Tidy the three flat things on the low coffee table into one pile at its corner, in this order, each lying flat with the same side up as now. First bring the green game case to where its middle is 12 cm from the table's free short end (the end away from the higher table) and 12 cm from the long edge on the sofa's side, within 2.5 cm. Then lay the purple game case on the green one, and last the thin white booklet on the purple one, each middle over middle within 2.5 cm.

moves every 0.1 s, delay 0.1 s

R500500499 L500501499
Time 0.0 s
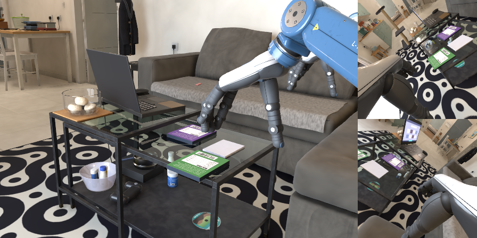C518 R630562553499600500424500565136t521485675i530648677m506649678r482650673l460647646e725464460 L539562422500600499576500435136t521515675i530352677m506351678r482350673l460353646e581529295

Lt500502500i500497499m500499500
Lt500512495i500483492m500492495r500496498l500499499
Lt498523488i500473482m500482488r500492495l499492495
Lt502530480i500471475m500475481r500474481l499484489
Lt506524480i500481480m500477480r500470478l497474478
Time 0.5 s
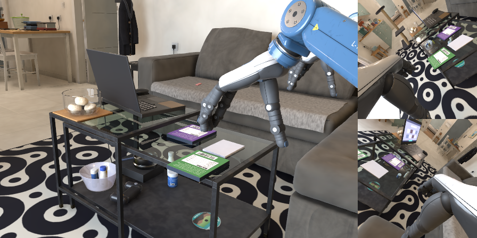C518 R630562553499600500424500565136t521485675i530648677m506649678r482650673l460647646e725464460 L539562422500600499576500435136t521529670i530335670m506342672r482346670l460353646e581529295

Lt501513487i500492490m500487487r500477479l497476476
Lt496505494i500496495m500491491l497485483
Lt496501498m500494495r500496494l498492490
Lt499501499
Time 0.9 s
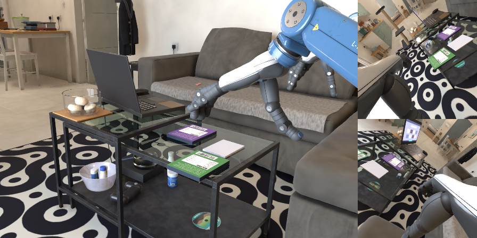C518 R630562553499600500424500565136t521485675i530648677m506649678r482650673l460647646e725464460 L539562422500600499576500435136t522552650i530317650m506319652r482316645l457324620e581529295

Ll499497496
Ri501500500m501500500r500485502l500497502
Ri503500500m502500500r501441491l502469509
Rm503500500r502417458l509424494 L500500499
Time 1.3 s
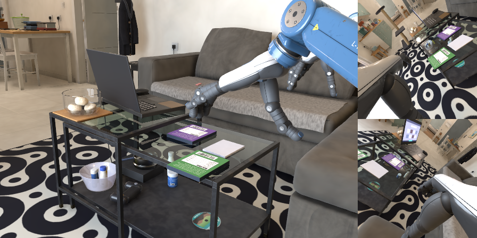C518 R630562553499600500424500565136t521485675i530648677m506649678r482645673l460646646e725464460 L539562422500600499576500435136t521553650i530315648m505315649r482314643l456320616e581529295

Ri502501500r503434425l510416453 Lt500500499
Rr502473437l506450436
Rr501496470l501489454
Rl500502481
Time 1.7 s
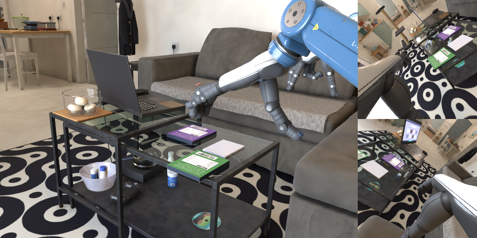C518 R630562553499600500424500565136t521484675i533649677m509649678r485557602l470553605e725464460 L539562422500600499576499435136t521553649i530315648m505315649r482314643l456320615e581529295

Ri501499500r500500497l501501494 Li500501501m500501501r500501501l500501501
R494501498t500504501i501496501m500496500l501501496 L499502505500504500500t500496503i500505505m500504505r500504505l501504505e485504504
R484502495t500507501i500494500m500493500 L496504514500511500500t500492505i500508508m500508508r500508508l502506508e460509506
R470505492t500508501i500495499m500490500 L492506522501516500500t500491510i500510510m500510510r500510510l503508510e438511509
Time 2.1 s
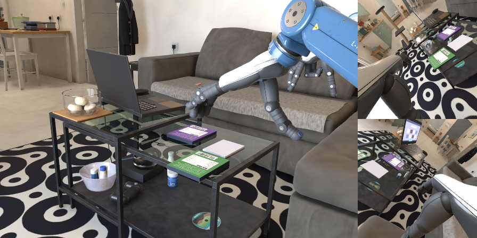C518 R630562553499600500424500565136t521485676i534642679m509648678r485557594l470555586e725464460 L539562423500600499575500434136t521552650i530317650m505316651r482315645l456322618e579529295

R459506490t500506500i500495498m500495500 L491507525501518500500t500493508i500505505m500506505r500505505l502504505e430509511
R453508489501500500500t500505500i500500499m500495500 L491507525501519499500t500498503i500505504m500505504r500505505l501503503e428504513
R451508488t500502500i500501500m500499500 L492506526501520499500t500497502i500501500m500501500l501502502e429500516
R450508487t500506501i500497501m500496500r500500499l500500498 L492507525501520499500t500497500i500502501m500501500e437497517
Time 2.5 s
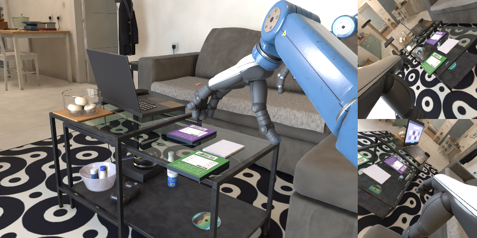C518 R615565550500600499424500565121t522495676i533636678m509639678r485557593l470556585e719471464 L536565432499600499557500418136t521542659i530326659m505326660r482324654l459329626e553532299

R450508487501501501500t500501500i500498500m500498500r500500501l501500500 L492507525501519499500t500500501i500501501m500501501e449495519
R449508487r500500501 L492507525501519498500t500499501i500499499m500499500
R449508486 L493506526502519498500t500496502i500501500m500501500
R449508487 L492506526502519498500t500501500i500500501m500501501
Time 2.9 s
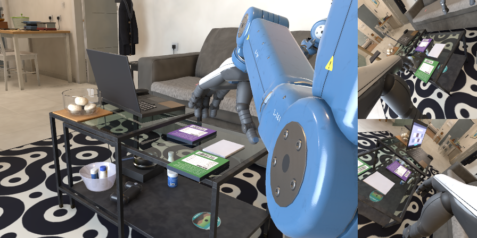C518 R595568546500600500425500566117t522497677i533635678m509636678r486557594l470556584e707484465 L533568443499600498533499406136t521541660i530328659m506327660r482327656l459331628e532531307

R450508487 L491506526502519499500t500501500i500499500m500500501
R450509487 L491506526502519499500t500497502i500502501m500501501
R449509487 L492506525501519499500t500501500i500501501m500500501
R451508488 L492506525501518498500t501500500m500501500
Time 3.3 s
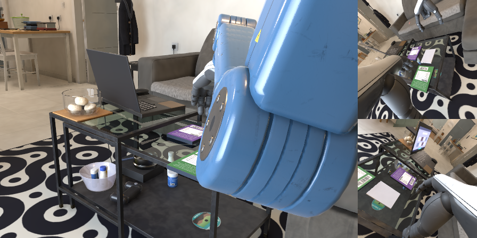C518 R574572541500600500425500566118t522497676i533636678m509636678r486557594l470556585e692497465 L530570453499600499507499400136t521539662i530328660m505327661r482327656l459331628e518527316

R453507489501501501500 L492506526502518498500t500497501i500502501m500502500
R461506490 L492506526502519498500t500501499i500499500m501500500
R470505491 L492506526502519499500i500499500m500499500
R483503494 L492506526502519499500
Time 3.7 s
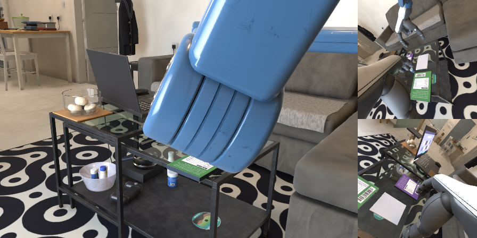C518 R555575537500600500425500566118t522497676i534636678m509636678r486557594l470556585e676506465 L527573464499600498480498402136t522537663i530329661m506329661r482327656l459331628e506521327

R493501497 L493506526501518499500
L492505526501518499500
R500500499 L492506526501518499500
L491507526502518499500
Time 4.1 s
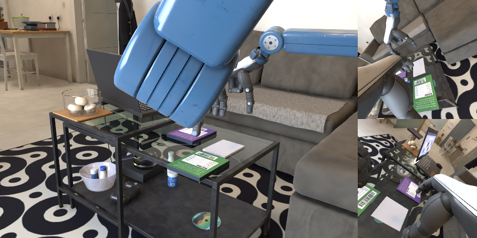C518 R551575536499600501425499566118t522497676i533636678m509636678r486557594l470556585e673508464 L524576474499600498455498411136t521540661i530328661m506328661r482327656l459331628e498513341

L491506527502517499500
L492505526501512499500
L493505524501506499500
L495504517
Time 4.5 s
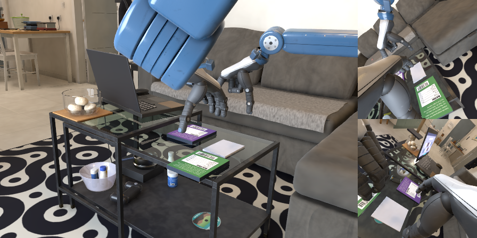C518 R551575536499600501425499566118t522497676i533636678m509636678r486557594l470556585e673508464 L520578485500600499436499423136t521540661i530328661m506328661r482327656l459331628e497505357

hold
hold
hold
hold
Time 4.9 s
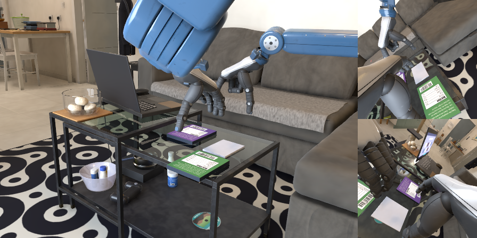C518 R551575536499600501425499566118t522497676i533636678m509636678r486557594l470556585e673508464 L519579490501600500435500424136t521540661i530328661m506328661r482327656l459331628e498503362

L500501500
R500504499e497506500 L500505499e499502503
R500511499e497513500 L500511499e499509503
R500519499e497520500 L500519498e499517503
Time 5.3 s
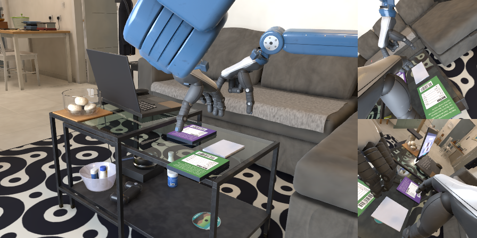C518 R551576536499600501425499566118t522497676i533636678m509636678r486557594l470556585e673509464 L519580490501600500435500424136t521540661i530328661m506328661r482327656l459331628e498504362

R500525500e497522501 L500524500e501521503
R500528499e497524501 L500528500e502522504
R500528499e498524501 L500528499e502522504
R500524499e498523501 L500525499e501522503
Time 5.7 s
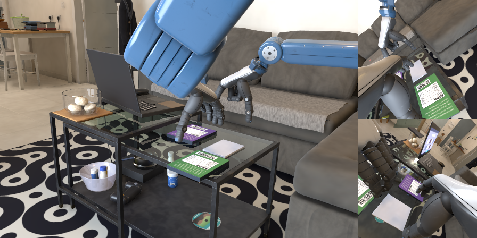C518 R551585536499600500425499566118t522497676i533636678m509636678r486557594l470556585e672517463 L519589490501600500435500424136t521540661i530328661m506328661r482327656l459331628e498512362

R501522499e498522502 L501522499e500521502
R501521499e499522502 L501521499e500521502
R501523499e498522502 L500522499e500521502
R500523499e498522502 L499523499e500521503
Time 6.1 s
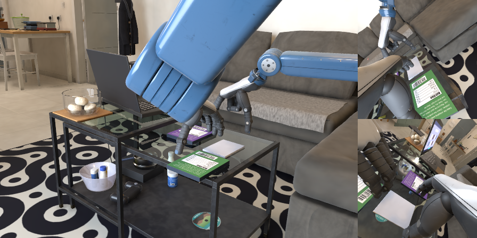C518 R551595536499600501425499566118t522497676i533636678m509636678r486557594l470556585e672527463 L519599490501600500435500424136t521540661i530328661m506328661r482327656l459331628e498521362

R500522499e498522502 L500522499e500521503
R500521500e498522502 L500522499e500521503
R500520500e498521503 L500520499e500521502
R500516499e499520504 L500516499e498520502
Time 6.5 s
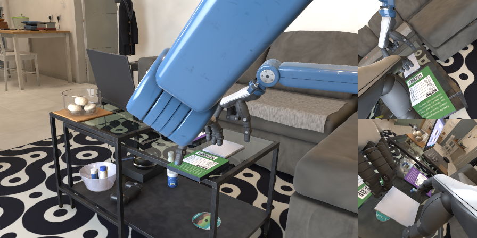C518 R551604536499600501425499566118t522497676i533636678m509636678r486557594l470556585e672536463 L519607490501600500435500424136t521540661i530328661m506328661r482327656l459331628e498530362

R500508499e500513503 L501509500e498512502
R500502499 L500503499
hold
hold
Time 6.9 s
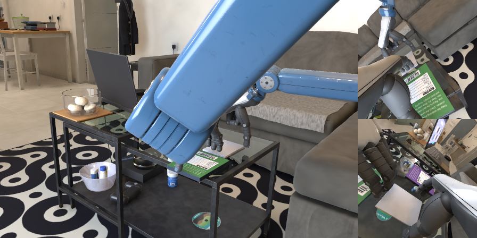C518 R551608536499600501425499566118t522497676i533636678m509636678r486557594l470556585e673541464 L519612490501600500435500424136t521540661i530328661m506328661r482327656l459331628e498536362

hold
hold
R500501499
R500503499
R500505499501499500500
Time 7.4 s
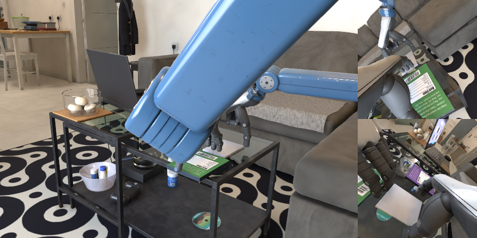C518 R551608536499600501425499566118t522497676i533636678m509636678r486557594l470556585e672541463 L519612490501600500435500424136t521540661i530328661m506328661r482327656l459331628e498536362

R501506500
R501506500
R501506499
R500506499
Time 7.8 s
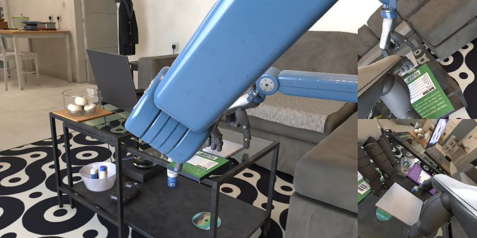C518 R551610536499600501425499566118t522497676i533636678m509636678r486557594l470556585e672541463 L519612490501600500435500424136t521540661i530328661m506328661r482327656l459331628e498536362

R500506499
R500506499
R500506499
R500500499
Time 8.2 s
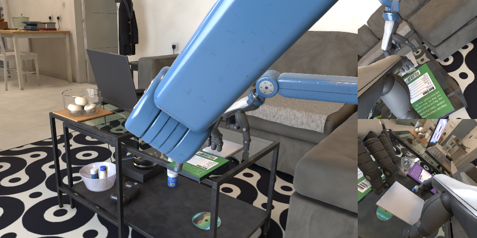C518 R551612536499600501425498566117t522497676i533636678m509636678r486557594l470556585e672542463 L519612490501600500435500424136t521540661i530328661m506328661r482327656l459331628e498536362

hold
hold
hold
R501500499
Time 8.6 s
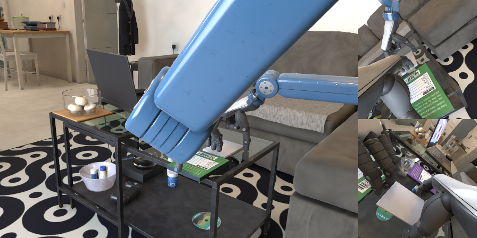C518 R551612536499600501425498566118t522496676i533636678m509636678r486557594l470556585e672542463 L519612490501600500435500424136t521540661i530328661m506328661r482327656l459331628e498536362

hold
Rt500503500i500497500m500498500 L500501499
R500501500499500499500t500507500i500494500m500494500 L500504499
R500503500t500509500i500491500m500491500 L501508498
Rt500510500i500490500m500489500 L501510498
Rt500505500i500494500m500488500 L501509499500500501500
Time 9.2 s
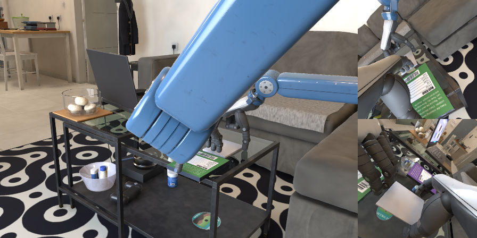C518 R551612536499600501425499566106t522503676i533629678m509632678r486557594l470556585e671542463 L519613490501600500435500424136t521540661i530328661m506328661r482327656l459331628e498536362

R501503498t500505500i500494500m500495500 L500507500
Rt500501500i500499500m500495500 L501506500
Rt500503500i500498500m500500501r500500499l500500499 L500505499
Rr500501497l500500497 L500504499
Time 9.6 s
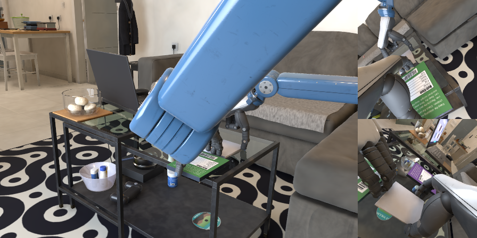C518 R551612536499600501425499566095t522507676i533624678m509624677r486557594l470556585e671542463 L519616490500600500435500424136t521540661i530328661m506328661r482327656l459331628e499536362

Rt500504500i500498500m500499500r500501496
Rl500501497
hold
hold
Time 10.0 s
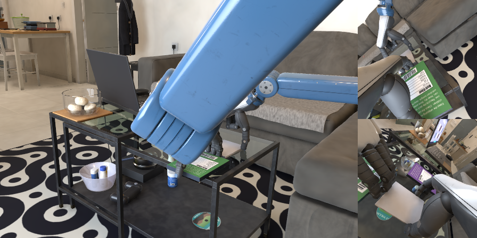C518 R551612536499600501425499566095t522507676i533623678m509624677r486558590l469557581e671542463 L519617489500600500435500424136t521540661i530328661m506328661r482327656l459331628e500536363

hold
Li500501501
L500499499t501495502i500505504m500503503r500504503l501503503
Rr500500499 L500498499t501492504i500508506m500507506r500507506l501506506
L500497499t500490505i500510507m500510508r500510508l501509508
L500498499t500490507i500510508m500512509r500511508l500510508
L500499499i500511507m500513508r500511507l500510508
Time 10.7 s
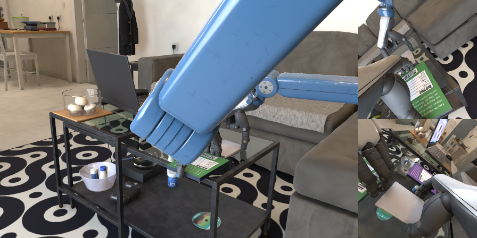C518 R551612536499600501425499566095t522508676i534624678m509624677r486558589l469557580e671542463 L519616490500600500435500424136t522532665i530336667m506332667r482334662l460337634e499536362

L500500499t500503499i500503501m500507503r500505504l500505504
L500501498t500502497i500504500m500501498r500501500
L500501498t500495500i500504500r500501500
Lt500490503i500504501r500503501
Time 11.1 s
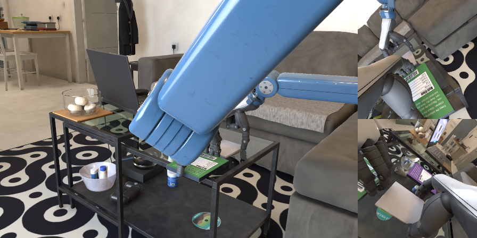C518 R551612536499600501425499566095t522507676i533624678m509624677r486558589l469557580e671542463 L519615490500600501435501424136t522533666i530341670m506339671r482342668l460347642e499537362

Lm500503500r500501500
Lt499490503i500509505m500507504r500503501l500502501
Lt498492502m500506503
Li500511505
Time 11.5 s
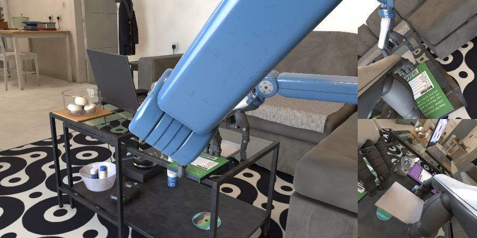C518 R551612536499600501425499566095t521507676i533623678m509624677r486558589l469557580e671542463 L519615489500600500435500424136t523528668i530339670m506339670r482340667l461349643e499536362

Lt497493502
hold
L499497500
L498491501
L493486506500497500500
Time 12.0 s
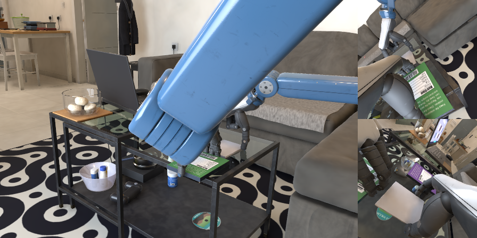C518 R551612536499600501425499566095t521507676i533623678m509624677r486558589l469557580e671542463 L519615489500600500435500424136t522528668i530339671m506340671r482340667l462353646e499536362

L486486514500492500500
L479490521500487500500i500510504r501505502
L477495525500484500500e500488517
R500503496499499500500 L475498526500482500500e494483518
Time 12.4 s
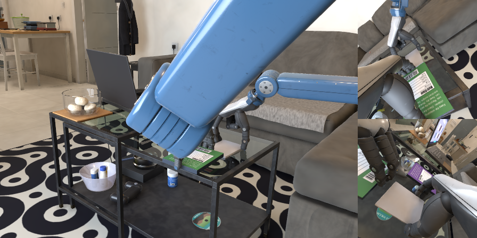C518 R551612536499600501425499566095t521507676i533624678m509624677r486558589l469557580e671542463 L514610495500600500442500418136t522528668i530339671m506340671r482340667l462353646e498534365

R498503491499497500500 L474499526501481501500e488478518
R495503483500494500500 L474499526501481501500e487475519
R491503476500491500500 L475500526501481501500e491474521
R489503471499488499500 L474499526502480501500e493474524
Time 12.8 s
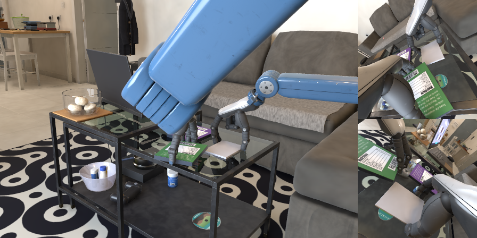C518 R550612534499600501422499563094t520508676i533624678m508624677r486558589l469557580e672542463 L504610505501600499465499406136t522528668i530339671m506340671r482340668l462353646e495526372

R488503469499487500500t503503501 L474499526502480501500e497473525
R488503467499486500500 L475502525502484501500t497492502i500509503m501504501r500506502e504474529
R489503466499486500500 L478507523502489501500e515476534
R488503467499486500500 L483512517501494501500e523480531
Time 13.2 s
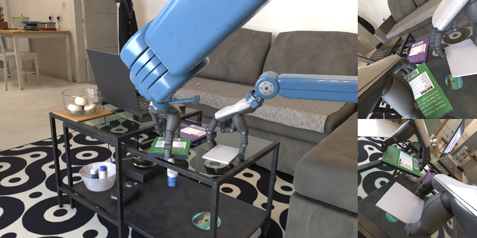C518 R545612523500600501413499549094t521508677i533624678m509623677r486558589l469557580e674540465 L494610516501600499490499400136t522528668i530339671m506340671r482341668l462353646e494516383

R488503466499486500500 L491513508e521488523
R488503466499486500500 L497511502e514495512
R488503466499486500500 L499505500502500502500e506499504
R488503467498486500500
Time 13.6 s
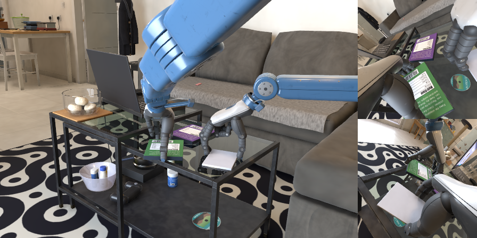C518 R540612510500600502405499531094t522508677i533624678m509623677r486558589l469557580e674539467 L490615521501600499495499400136t522528667i530339671m506340671r482341668l462353646e502510392

R488503467498486500500 L499501498
R488503467499486500500
R488503466499486500500
R488503466499488500500
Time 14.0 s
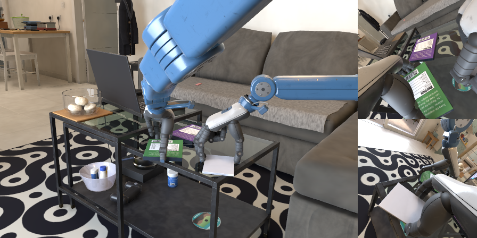C518 R536612498499600501401499513094t522508677i533624678m509623677r486558589l469557580e672538469 L489615521500600501495501400136t522528668i530339671m506340671r482341668l462353646e502511391

R488503468499493500500
R489503470499496500500
R492503474 L501500498
R495503482 Li499508503m500504501r501507502
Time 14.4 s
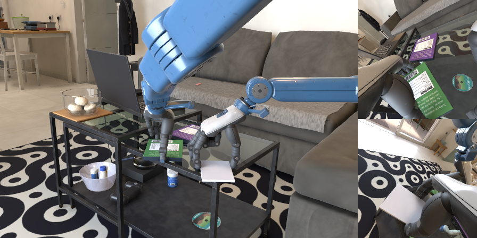C518 R531612486499600501400499501094t522508677i533623678m509623677r486558589l469557580e669539469 L489615521500600501495501400136t522528668i530339670m506340671r482340668l462353646e501511391

R497503490
hold
hold
hold
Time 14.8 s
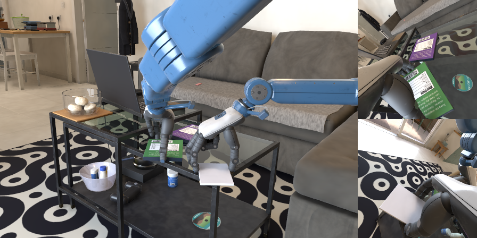C518 R529612482499600500400499501094t522507677i533623678m509623677r486558589l469557580e667541467 L489615521500600501495501400136t522528668i530339670m506340671r482341668l462353646e501511391

R500503497 Lt501496502i500504501m500502500r500503501l499498499
R500503496 Lt500499500i500500501m500500501r500500501l500499500
R499503494 Lt499500500i500499500m500499500r500499500
R499503494 L500498499t496501499i500500499m500499499r500500499
R498503494 L500492498t498501499i500500498r500499499
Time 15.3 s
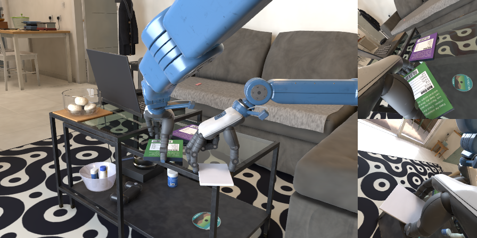C518 R529612481499600500400499501094t522507677i533623678m509623677r486558589l469557580e667541467 L489615521500600501495501400136t522529667i530337670m506338671r482339668l461353646e501511391

R499503495 L500482498t500501499i500499499m500499499r500499499
L498469496t503505496i500495496m500495496r500495496l500495497e469486489
L494462490t499507496i500492493m500492493r500490492l499489493e459480484
L486463477t500508496i500492493m500491493r500490491l500490493e453487471
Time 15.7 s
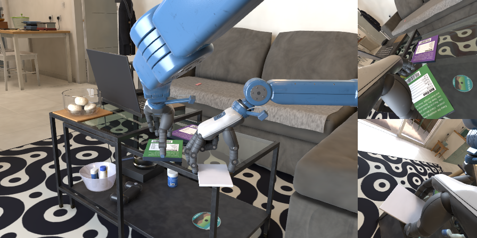C518 R528612480499600500400499501094t522507677i533623678m509623677r486558589l469557580e667541466 L489609520499600501496501400136t522532665i530336668m506336669r482337665l461351645e495510388

L477471463l499488491
L470480454m500498498l500492493
L468485451l499494494
L469488450l499494495
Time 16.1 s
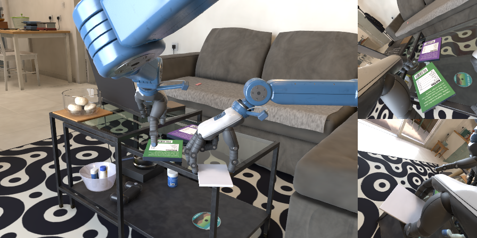C518 R528612480499600500400499501094t522507677i533623678m509623677r486558589l469557580e667541466 L481596509498600502496502400136t522540661i530328661m506328662r482327656l461338635e475506372

L468489450l499495496e468493456
Rt500504500 L468489451l499495495e470490457
L467489451l499496497e473489457
L468489451e476490457
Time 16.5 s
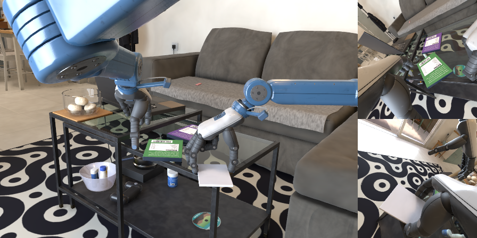C518 R528612480499600500400499501094t522507677i533623678m509623677r486558589l469557580e667541466 L468591490499600502495502400136t522540661i530328661m506328662r482327656l460334631e461505352

L467488450e478489457
L468488450e481488457
L468489451e483487458
L470490454
